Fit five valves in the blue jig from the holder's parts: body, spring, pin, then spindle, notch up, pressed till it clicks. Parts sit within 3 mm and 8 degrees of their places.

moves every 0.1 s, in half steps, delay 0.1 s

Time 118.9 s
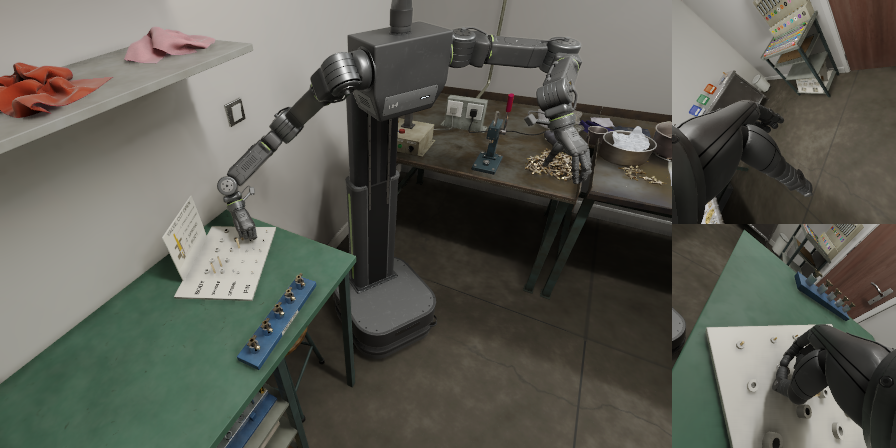C539 R411712500499600500554500416000t515532590i516545592m505537555r492535550l482534545e448631554 L645637469500600500456500590081t513510603i518411604m503410605r489410602l476412586e668589558

hold
hold
hold
hold
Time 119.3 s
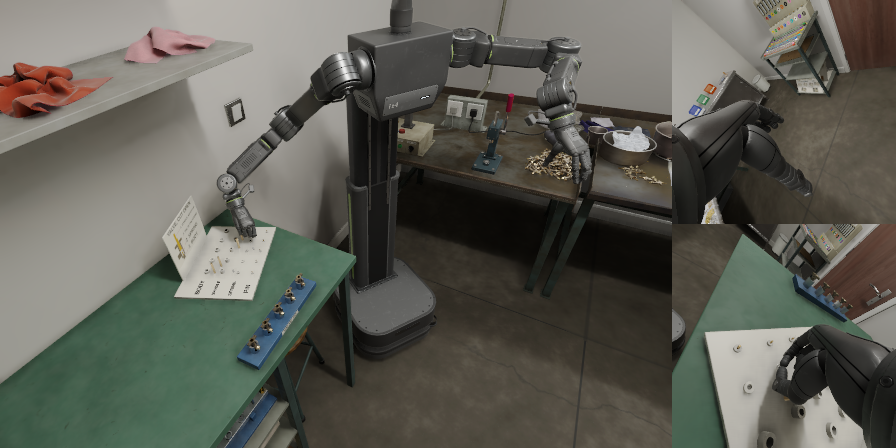C539 R411710500500600500554500416000t515532590i516545592m505537555r492535550l482534545e448631555 L645637468500600500456500590081t513510603i518411604m503410605r489410602l476412586e668589558

R504480493
R509460480496498502500
R522446450493494508500
R534442420489490515500
R547450393487486518500
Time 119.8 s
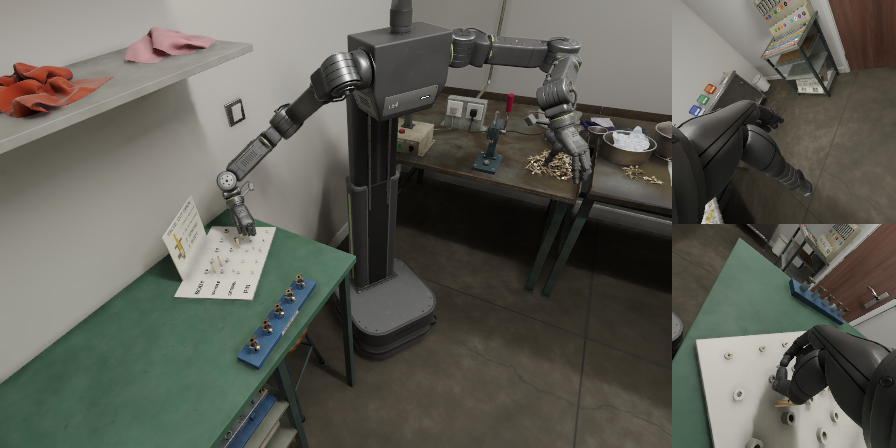C539 R413703493496600498556500417000t515532590i516545592m505537555r492535550l482534545e448629558 L645637469500600500456500590081t513510603i518411604m503410605r489410602l476412586e668589558

R552460378485484519500
R556470371482482520500
R555476368482482520500
R555480368481482521500
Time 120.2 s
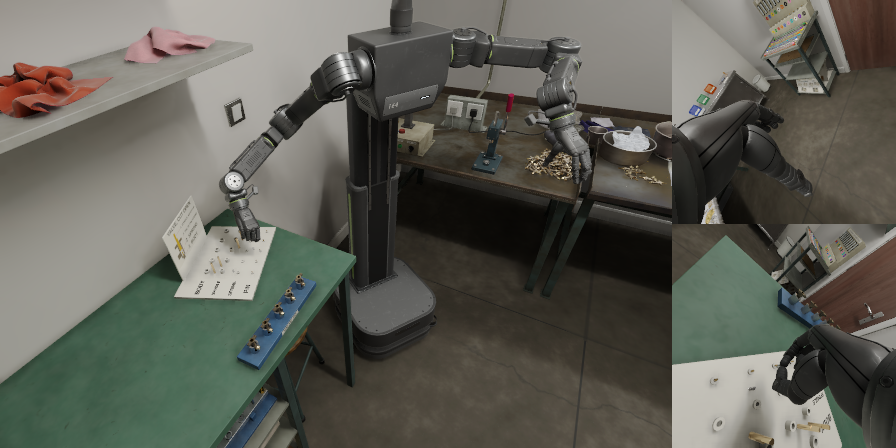C539 R420698476487599490562500422000t515532590i516545592m505537555r492535550l482534545e447631553 L645637468500600500456500590081t513510603i518411604m503410605r489410602l476412586e668589558

R555482368479482520500
R557482369479482520500
R556482371480482519500
R556484371480482519500
